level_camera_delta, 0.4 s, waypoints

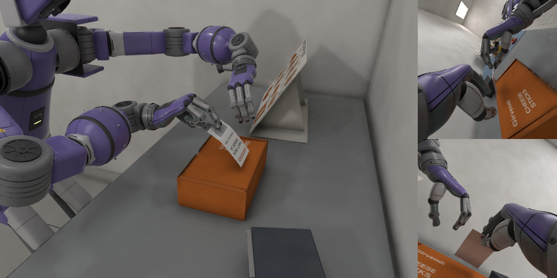R 14 313 652, 85 47 -23, 44 -88 -16, 0, tips 15 42 124, 23 53 125, 7 53 125, -10 43 56. L 93 325 730, 22 87 -44, 34 35 87, 32, tips 15 -24 124, 21 -71 125, 4 -71 125, -12 -71 122. Base. Camera 1336, 0 47 88, 100 0 0

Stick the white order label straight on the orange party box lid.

R500508498500499500500t501511496i499495498m499493497r500500500 L496502488500500500501t500500500i500501500m500500500r500500500 B500500500
